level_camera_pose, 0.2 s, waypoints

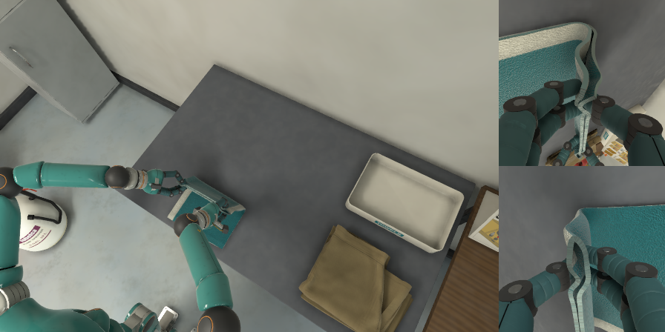R -197 1067 292, 29 85 44, -47 52 -71, 0, tips 0 -9 146, 12 4 146, -12 4 147. L -354 1061 385, 64 76 14, 45 -51 73, 0, tips 0 7 146, 12 -7 148, -12 -5 147. Base. Camera 1170, -9 92 39, 99 10 0
R451767323529585544453552429000t500500500i500500500m500500500 L412765346564576514545449573000t500500500i500500500m500500500 B500500500

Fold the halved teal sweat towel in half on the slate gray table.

R449769321531583546455556431000t500531480i500477487m500474485 L410767344565574517544445571000t500469479i500526485m500525485
